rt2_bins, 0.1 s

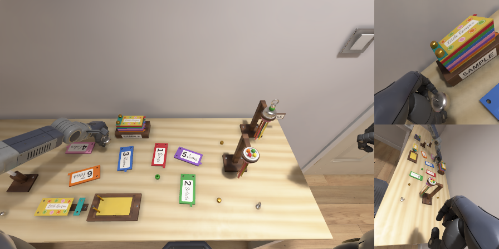R 328 -448 296, 0 0 -100, 42 91 0, 6, tips 18 32 106, 18 62 108, 7 43 74, -10 40 66, -21 39 60. L 571 374 15, 0 0 -100, -100 1 0, 22, tips 16 -21 124, 14 -72 125, 6 -43 68, -10 -40 60, -21 -40 54. Base. Head 0 49. Camera 110 -1 658, 65 0 -76, 0 -100 0

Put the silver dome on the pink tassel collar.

0 128 128 128 128 128 128 239 128 128 128 128 128 128 128 128 128 128 128 128 128 128 128 128 128 136 128 128 128 237 128 128 128 128 128 128 128 128 127 128 128 127 128 128 128 128 128 128 128 128
